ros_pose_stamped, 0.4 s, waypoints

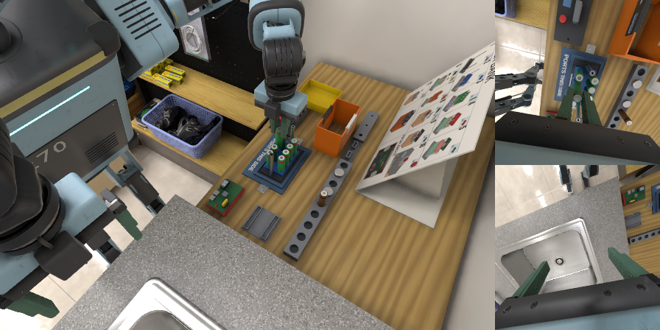R 461 -101 328, 0 0 -100, 0 100 0, 110. L 390 374 120, 0 0 -100, 99 12 0, 17. Base. Camera 701 -58 692, -42 42 -80, 76 65 -6
right_pose: {position: {x: 0.4608, y: -0.1009, z: 0.3284}, orientation: {x: 0.000, y: 1.000, z: 0.001, w: 0.001}}
right_gripper: {position: 0.1100}
left_pose: {position: {x: 0.3903, y: 0.3735, z: 0.1201}, orientation: {x: 0.662, y: 0.749, z: 0.001, w: 0.000}}
left_gripper: {position: 0.0167}
base: {forward: 0.0000, left: 0.0000, turn_left: 0.000}

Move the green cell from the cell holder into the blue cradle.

right_pose: {position: {x: 0.4610, y: -0.1007, z: 0.3283}, orientation: {x: 0.000, y: 1.000, z: 0.001, w: 0.000}}
left_pose: {position: {x: 0.3906, y: 0.3735, z: 0.0807}, orientation: {x: 0.662, y: 0.749, z: 0.001, w: 0.001}}
left_gripper: {position: 0.0077}
